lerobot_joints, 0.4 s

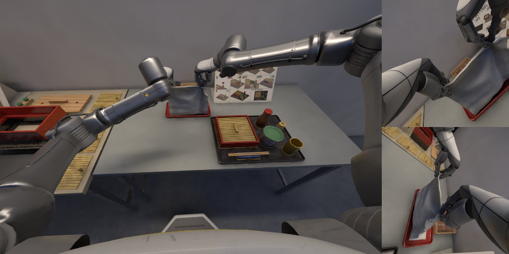R joints 94 55 -97 102 78 -29 9, 738 -96 1068, 26 -5 -96, 44 89 7, 0, tips 18 44 133, 25 60 135, 6 55 133, -11 54 131. L joints 56 33 -50 106 20 -83 55, 733 76 1054, 27 5 -96, -95 20 -26, 0, tips 17 -42 135, 26 -56 136, 7 -57 136, -11 -51 131. Torso joints 757. Base. Head -3 50. Camera 134 -4 1451, 64 -3 -77, -5 -100 0
{"right_j1.pos": 94.3, "right_j2.pos": 55.2, "right_j3.pos": -96.9, "right_j4.pos": 101.7, "right_j5.pos": 78.4, "right_j6.pos": -29.2, "right_j7.pos": 9.0, "right_grip.pos": 0, "right_thumb_x.pos": 17.6, "right_thumb_y.pos": 44.4, "right_thumb_z.pos": 133.1, "right_index_x.pos": 25.4, "right_index_y.pos": 59.8, "right_index_z.pos": 135.4, "right_middle_x.pos": 6.4, "right_middle_y.pos": 54.9, "right_middle_z.pos": 133.0, "right_ring_x.pos": -11.0, "right_ring_y.pos": 54.2, "right_ring_z.pos": 131.2, "left_j1.pos": 56.1, "left_j2.pos": 33.3, "left_j3.pos": -50.0, "left_j4.pos": 106.5, "left_j5.pos": 20.3, "left_j6.pos": -83.0, "left_j7.pos": 55.0, "left_grip.pos": 0, "left_thumb_x.pos": 17.0, "left_thumb_y.pos": -42.0, "left_thumb_z.pos": 135.3, "left_index_x.pos": 26.2, "left_index_y.pos": -56.2, "left_index_z.pos": 136.3, "left_middle_x.pos": 7.3, "left_middle_y.pos": -57.5, "left_middle_z.pos": 136.1, "left_ring_x.pos": -11.1, "left_ring_y.pos": -51.2, "left_ring_z.pos": 131.4, "t1.pos": 757.4, "forward.pos": 0.0, "left.pos": 0.0, "turn_left.pos": 0.0, "pan.pos": -2.9, "tilt.pos": 50.0}

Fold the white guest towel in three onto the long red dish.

{"right_j1.pos": 91.8, "right_j2.pos": 54.7, "right_j3.pos": -97.1, "right_j4.pos": 102.1, "right_j5.pos": 73.7, "right_j6.pos": -28.1, "right_j7.pos": 11.8, "right_grip.pos": 0, "right_thumb_x.pos": 18.6, "right_thumb_y.pos": 59.1, "right_thumb_z.pos": 127.1, "right_index_x.pos": 23.0, "right_index_y.pos": 49.3, "right_index_z.pos": 130.8, "right_middle_x.pos": 6.2, "right_middle_y.pos": 55.2, "right_middle_z.pos": 132.8, "right_ring_x.pos": -11.0, "right_ring_y.pos": 54.1, "right_ring_z.pos": 131.2, "left_j1.pos": 54.8, "left_j2.pos": 33.4, "left_j3.pos": -51.7, "left_j4.pos": 106.1, "left_j5.pos": 19.4, "left_j6.pos": -81.6, "left_j7.pos": 56.1, "left_grip.pos": 0, "left_thumb_x.pos": 20.0, "left_thumb_y.pos": -64.8, "left_thumb_z.pos": 126.5, "left_index_x.pos": 22.3, "left_index_y.pos": -43.6, "left_index_z.pos": 131.0, "left_middle_x.pos": 6.5, "left_middle_y.pos": -50.1, "left_middle_z.pos": 132.5, "left_ring_x.pos": -11.1, "left_ring_y.pos": -51.8, "left_ring_z.pos": 131.4, "t1.pos": 757.4, "forward.pos": 0.0, "left.pos": 0.0, "turn_left.pos": 0.0, "pan.pos": -2.8, "tilt.pos": 50.0}
